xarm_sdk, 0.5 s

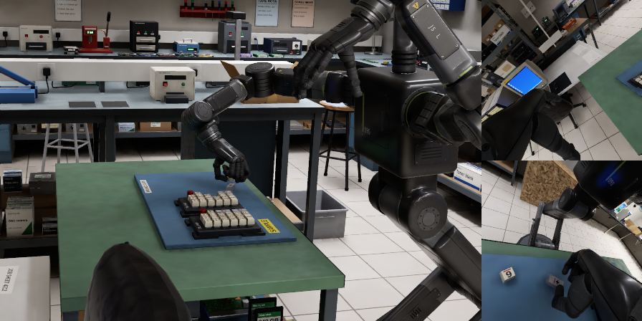R 409 -240 31, -1 2 -100, -83 56 1, 12, tips 17 28 107, 18 66 108, 7 44 74, -10 40 66, -21 39 60. L 420 443 411, 0 0 -100, -100 0 0, 96, tips 15 12 123, 21 -106 124, 4 -106 125, -13 -107 122, -28 -104 102. Base. Camera 909 1575 589, -27 -93 -25, -96 27 4
right.set_servo_cartesian([409.1, -240.1, 31.3, 179.2, 0.5, -123.9])
right.set_gripper_position(102)
right.move_thumb(17.4, 28.3, 106.9)
right.move_index(17.7, 65.9, 107.8)
right.move_middle(6.6, 43.7, 74.4)
right.move_ring(-9.6, 40.3, 66.1)
right.move_little(-21.4, 39.1, 59.6)
left.set_servo_cartesian([419.7, 442.8, 411.1, 179.8, -0.1, -89.9])
left.set_gripper_position(850)
left.move_thumb(15.1, 12.0, 123.1)
left.move_index(21.1, -105.7, 124.2)
left.move_middle(4.0, -106.2, 125.3)
left.move_ring(-12.5, -106.9, 121.5)
left.move_little(-28.1, -104.4, 102.2)
base.move(0.0, 0.0, 0.0)

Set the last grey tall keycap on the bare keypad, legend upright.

right.set_servo_cartesian([408.1, -243.0, 14.3, 179.6, 0.1, -120.0])
right.set_gripper_position(105)
right.move_thumb(17.5, 28.2, 106.9)
right.move_index(17.7, 66.0, 107.8)
right.move_middle(6.6, 43.8, 74.2)
right.move_ring(-9.6, 40.5, 65.9)
right.move_little(-21.1, 39.2, 59.2)
left.set_servo_cartesian([419.7, 442.6, 411.5, 179.9, 0.0, -89.9])
